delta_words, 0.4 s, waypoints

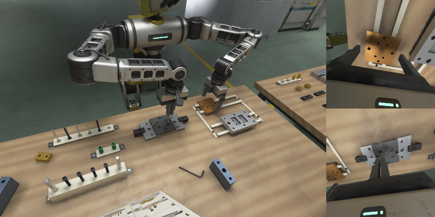R 69 516 504, -1 100 0, -92 -1 -40, 4. L 294 577 660, 0 100 0, 39 0 -92, 110. Base. Camera 627, 5 70 71, 100 -8 0

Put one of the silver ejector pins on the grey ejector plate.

R down 6 tipaway 0 close 4 L right 0 B500500500
